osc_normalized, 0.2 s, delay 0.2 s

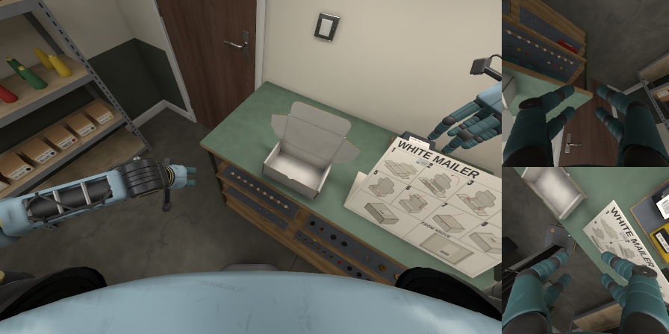R 377 -427 1239, -4 13 -99, 28 -95 -14, 44, tips 19 -30 131, 19 30 131, -19 30 131, -19 -30 131. L 413 217 1014, 50 -2 -86, 4 100 0, 30, tips 18 23 131, 19 -23 131, -19 -23 131, -19 23 131. Base. Head 0 58. Camera 120 1 1540, 53 0 -85, 0 -100 0

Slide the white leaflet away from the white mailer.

[-0.001, -0.002, 0.000, 0.000, 0.000, 0.000, 0.22, 0.000, 0.000, 0.000, 0.000, 0.000, 0.000, 0.000, 0.000, 0.000, 0.000, 0.000, 0.000, -0.001, -0.002, 0.001, 0.000, 0.000, 0.000, 0.47, 0.000, 0.000, 0.000, 0.000, 0.000, 0.000, 0.000, 0.000, 0.000, 0.000, 0.000, 0.000, -0.196, -0.338, 0.165, 0.000, 0.000]
